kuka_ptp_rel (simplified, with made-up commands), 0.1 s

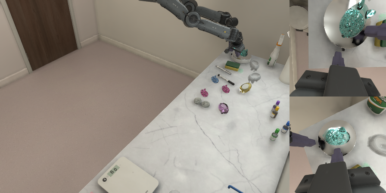R joints 52 1 -32 30 -48 -32 14, 681 -31 60, 30 43 -85, 82 -57 0, 0. L joints 33 -6 -5 53 -32 -70 15, 631 70 37, 21 -24 -95, -42 -90 14, 0. Torso joints 637. Base. Camera 483 -1674 928, -24 72 -65, 95 32 0

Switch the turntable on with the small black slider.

R: PTP_REL {A1 -0.39, A2 0.02, A3 -0.15, A4 -0.07, A5 0.38, A6 0.31, A7 -0.29}
R: GRIP(0.5)
L: PTP_REL {A1 0.06, A2 0.07, A3 -0.28, A4 -0.56, A5 0.32, A6 0.53, A7 -0.15}
L: GRIP(0.1)
